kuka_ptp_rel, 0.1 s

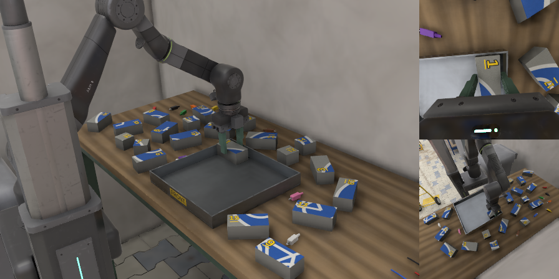R joints 88 49 75 0 56 -93, 12 -569 895, 0 -1 -100, 9 -100 1, 53. Torso joints 456. Camera -1097 134 1555, 79 -44 -43, -52 -85 -7

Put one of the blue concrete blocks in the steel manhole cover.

PTP_REL {A1 0.13, A2 -1.40, A3 2.38, A4 0.60, A5 -4.35, A6 -0.49}
